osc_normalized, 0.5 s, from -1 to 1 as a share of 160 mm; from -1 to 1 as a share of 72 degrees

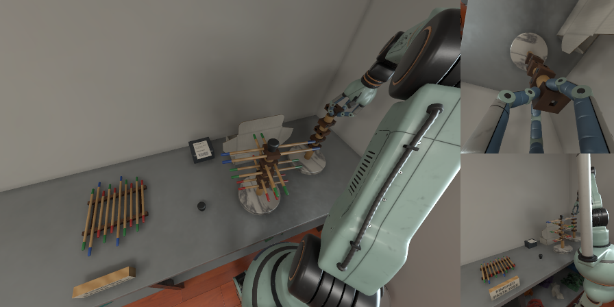R 391 -433 346, 23 0 -97, 97 -5 23, 23, tips 0 -3 143, 23 11 146, -27 13 146. Base. Head -22 50. Camera 39 181 766, 59 -24 -77, -38 -93 0

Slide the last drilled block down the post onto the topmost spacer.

[-0.002, 0.002, -0.037, 0.000, 0.000, 0.000, 0.88, 0.000, 0.000, 0.000, 0.000, 0.000, 0.000, 0.000, 0.000, 0.000, 0.000, 0.000, 0.000, 0.000, 0.000]
